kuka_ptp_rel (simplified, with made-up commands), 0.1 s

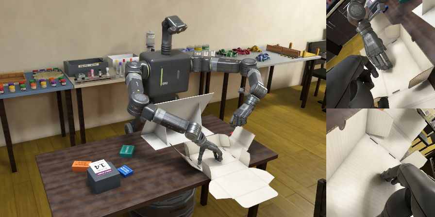R joints 80 23 -100 69 113 -42 -55, 538 -22 16, 6 1 -100, 9 100 1, 94, tips 14 -7 124, 21 102 125, 4 103 125, -12 102 122, -28 101 104. L joints 98 44 -102 81 126 -59 -60, 526 169 162, 0 0 -100, -8 100 0, 27, tips 16 -18 106, 16 -76 108, 7 -44 74, -10 -40 66, -22 -39 60. Torso joints 269. Base. Camera 1576 -887 885, -80 45 -40, 48 88 3

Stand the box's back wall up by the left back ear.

R: PTP_REL {A1 -0.32, A2 1.39, A3 0.67, A4 0.29, A5 0.28, A6 -0.83, A7 -1.40}
R: GRIP(93.3)
L: PTP_REL {A1 -0.05, A2 -1.01, A3 0.08, A4 0.51, A5 -0.63, A6 0.82, A7 1.50}
